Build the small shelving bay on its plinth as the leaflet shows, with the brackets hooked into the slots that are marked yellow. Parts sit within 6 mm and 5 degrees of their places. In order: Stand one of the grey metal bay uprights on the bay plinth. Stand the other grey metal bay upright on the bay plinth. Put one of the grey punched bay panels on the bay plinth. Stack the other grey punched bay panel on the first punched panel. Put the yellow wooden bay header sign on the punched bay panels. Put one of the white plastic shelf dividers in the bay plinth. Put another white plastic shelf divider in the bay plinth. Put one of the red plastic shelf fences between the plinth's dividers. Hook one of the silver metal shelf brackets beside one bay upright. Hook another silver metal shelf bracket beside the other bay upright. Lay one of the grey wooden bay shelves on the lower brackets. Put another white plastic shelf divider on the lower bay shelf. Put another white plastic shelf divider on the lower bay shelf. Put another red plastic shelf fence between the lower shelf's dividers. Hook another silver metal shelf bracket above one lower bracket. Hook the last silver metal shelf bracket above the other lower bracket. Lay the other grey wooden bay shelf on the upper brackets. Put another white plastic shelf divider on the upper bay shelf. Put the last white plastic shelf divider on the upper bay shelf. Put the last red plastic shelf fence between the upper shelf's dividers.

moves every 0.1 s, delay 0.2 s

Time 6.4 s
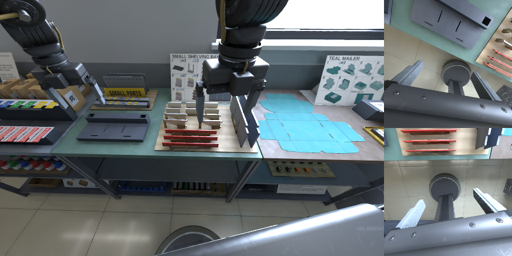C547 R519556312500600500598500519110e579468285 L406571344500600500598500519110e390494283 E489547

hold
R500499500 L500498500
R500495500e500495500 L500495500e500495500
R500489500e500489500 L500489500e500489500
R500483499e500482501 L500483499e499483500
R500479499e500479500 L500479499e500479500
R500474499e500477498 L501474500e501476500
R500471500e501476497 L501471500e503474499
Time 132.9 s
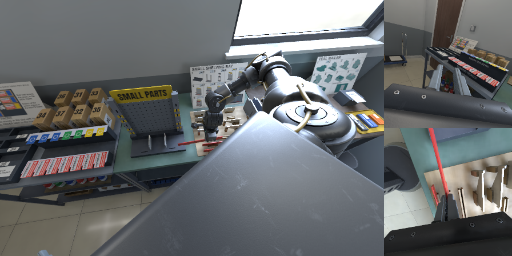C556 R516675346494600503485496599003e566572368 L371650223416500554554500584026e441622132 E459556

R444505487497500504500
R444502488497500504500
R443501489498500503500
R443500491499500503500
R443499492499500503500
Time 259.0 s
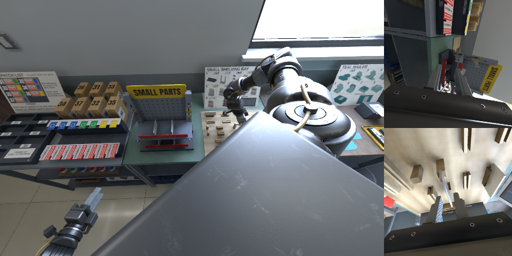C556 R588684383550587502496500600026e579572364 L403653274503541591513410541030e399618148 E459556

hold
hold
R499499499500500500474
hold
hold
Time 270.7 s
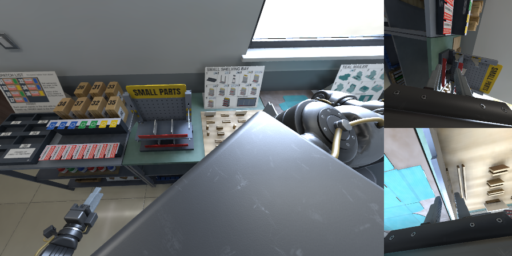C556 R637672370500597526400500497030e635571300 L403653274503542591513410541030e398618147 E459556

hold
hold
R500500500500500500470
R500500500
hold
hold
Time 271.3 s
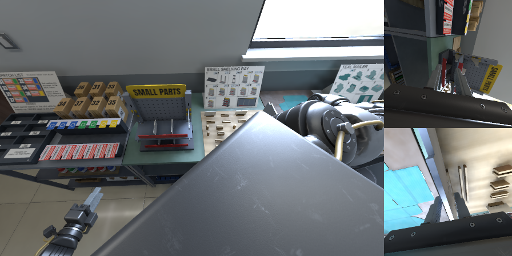C556 R637675371500597526400501497022e634573302 L403653274503541591513410541030e398618148 E459556

hold
hold
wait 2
R500488500 L508497505503505502506
R500476500 L516494510506511504500
R497465500499502500500 L524490515509515506500
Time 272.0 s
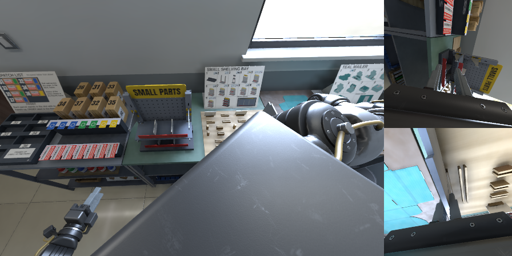C556 R637674371499597525400500496008e634572302 L403652275504541591515409540030e398618148 E459556

R493463497496505501500e504482497 L527489517510516507500
R479461493492510503500 L532489519510517507500
R464461489489513505500 L532488520510517507500
R453466487487515505500 L533488520509517506500
R448471486486515505500e496479522 L532488520509517506500
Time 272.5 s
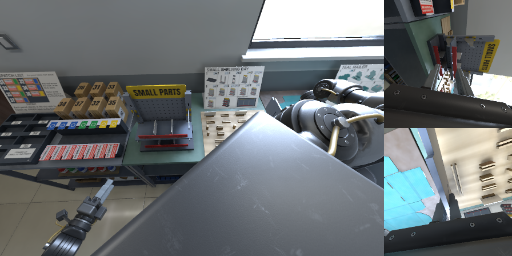C556 R629656369498599516400497508008e636563302 L417648283525527593533407518036e397622156 E459556

R444475485486515505500e493474531 L533489520510517506500
R442478482485514505500e490471533 L533489519510517507500e498507518
R440480482485514505500e487473535 L533488519510516507500e494506533
R440482482484514505500e485478535 L533488519509517507500e492506536
R439483482484515504500e483483535 L534489519509517507500e492506539
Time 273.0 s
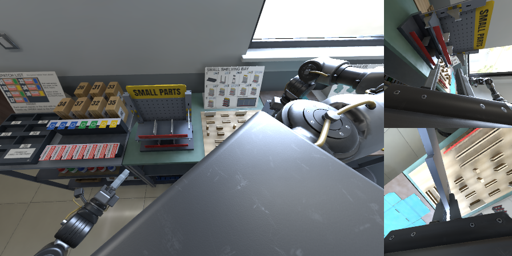C556 R603644361492600494406495534008e632551316 L434642293548516586545411492036e396626170 E459556

R439483482484515504500e482488532 L533488518509517507500
R439484481484514503500e482495531 L533490518509517507500
R439484481484514503500e480500530 L533489518510517506500
R439484482484513503500e480506529 L534490517510517506500
R439484482484513503500e480510527 L533490517510516507500
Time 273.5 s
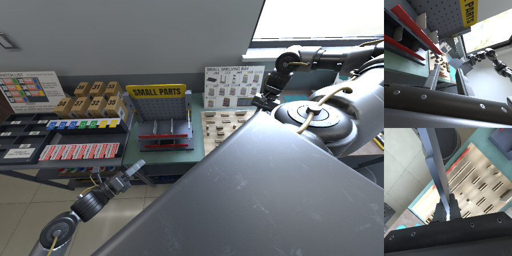C556 R574636352483594471418502557008e623546331 L451636302569510571549420464036e393628190 E459556

R438484483484514503500 L533491516509516507500
R439485483484514502500 L532491516509517507500
R439485483484513502500 L532492515509517507500
R438485483483513501500 L531493515510517507500
R438485483483513501500 L530496512509516507500
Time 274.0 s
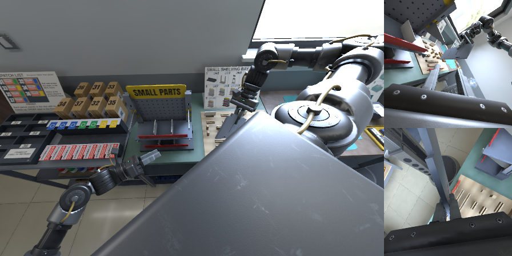C556 R545629344471583452432517571008e613551344 L467632310586509551543434439036e392625214 E459556

R438485484484513501500 L526498510508514506500
R438485484484513500500 L516499505505509504500
R438485484484514499500
R438486484484514499500
R439486484485513499500
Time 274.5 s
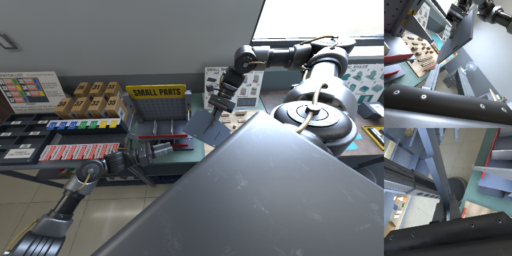C556 R515623336459568439449538577008e599557355 L477631314593511535535444424036e394620229 E459556

R445487487486512499500
R455490491488510499500
R473494495492507500500
R489497498 L501500500
hold
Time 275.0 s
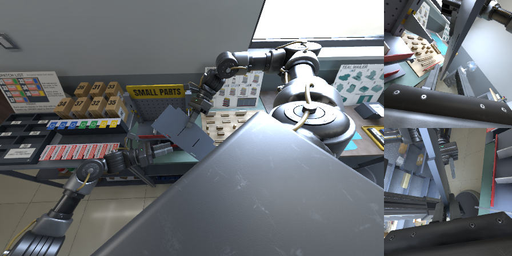C556 R491618331449556434464556575008e588563362 L477631314593511535535444425036e394620229 E459556

hold
hold
hold
L511503502500499499500
L523506504501498499500
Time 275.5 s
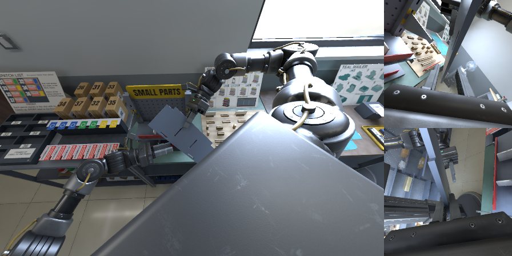C556 R491618331448555435465556575008e588563362 L477631314593511535535444425036e394620230 E459556

L532506507
L531504510
L527502511
L521502509
L512501505
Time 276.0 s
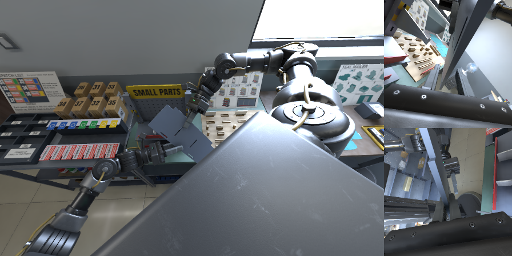C556 R491618331448555435465556575008e587563362 L490634318593510536536445425036e403624234 E459556

hold
hold
L500500499500500499464
hold
R500499500
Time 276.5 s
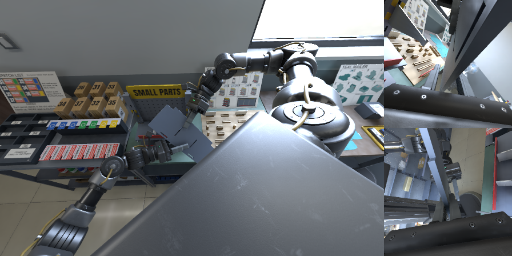C556 R491618331448555435465556575008e588563362 L493634320593510537536445425036e406624236 E459556

hold
hold
hold
hold
hold
R500500500500500500522
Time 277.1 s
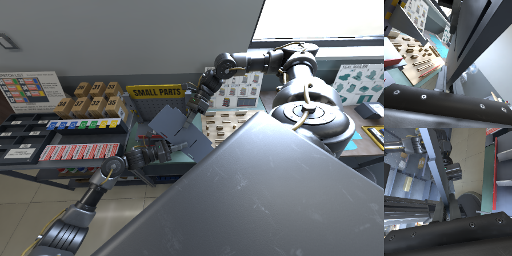C556 R491618331448555435465556575008e588563362 L493634320593509537535444425008e406624236 E459556

hold
hold
hold
hold
hold
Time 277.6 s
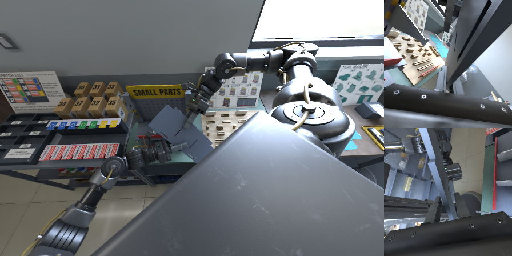C556 R491618331448555435465556575030e588563362 L493634320593510537535444425008e406624235 E459556

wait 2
R507493508
R513485517 L499499500499499500500
R519479524 L494497501496496496500
R520481525501500499496 L489495503493493491500
R520494532505501495500 L485494506491491488500
R519510538510501490500e494489505 L484493509491491487500
R517527542513502487500 L484492512490490487500
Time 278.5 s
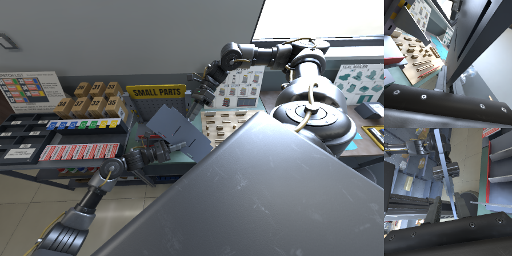C556 R498611341449556435465555576030e592558360 L490633320591506542536437431008e407627231 E459556

R515538543514502486500 L484492513489490487500
R514544541513502486500 L485492514489490488500
R514544541514501486500 L485493513489490488500
R515543541514501486500 L484494513489490488500
R515541542514501486500 L483494513489490488500
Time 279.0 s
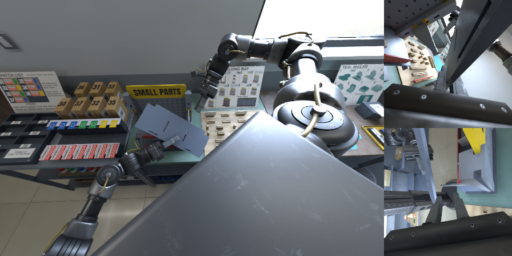C556 R506626361461577451478545587026e585557364 L483629327583496556530418451008e411632225 E459556

R516540543514502485500 L483496513489491488500
R517539544514501485500 L483498513488491488500
R518539545513501485500 L482499514488490489500
R518539545513501485500e468506509 L483500514488489489500
R518538544513501485500 L484502515488490489500e509504498
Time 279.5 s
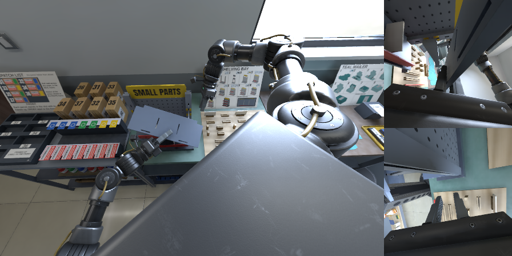C556 R514645382480593470489528595026e572561368 L474628333571493570518405473008e417635222 E459556

R518538544514501484500 L485504517488490489500
R518541541514501484500 L487505519488490490500
R517543536513500485500 L491506518489491492500
R515543528512500486500 L495503512493494495500
R511538519511500488500 L498501505
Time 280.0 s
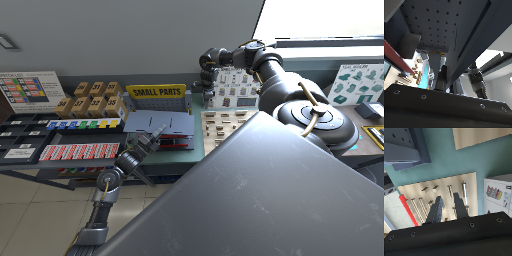C556 R523664403504599490496510599026e555567371 L467630342557498582503400496008e423636223 E459556

R505524509507500492500
R502510502
hold
hold
R500500500
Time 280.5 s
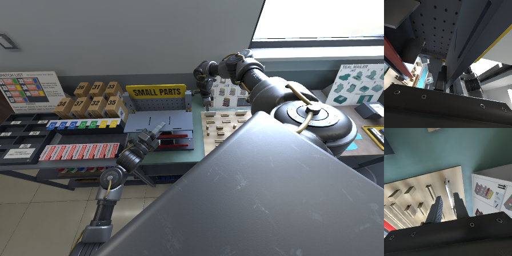C556 R527676409517598501496500600026e547574370 L466630344554500584500400500008e424637223 E459556

hold
hold
hold
hold
R500500499
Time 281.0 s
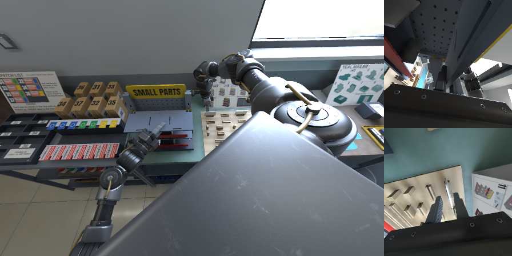C556 R527676409517598501496500600026e547574370 L466630344554500584500400500008e424637223 E459556

R500500499
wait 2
L499500504
L498499510
L498499513
L498500512
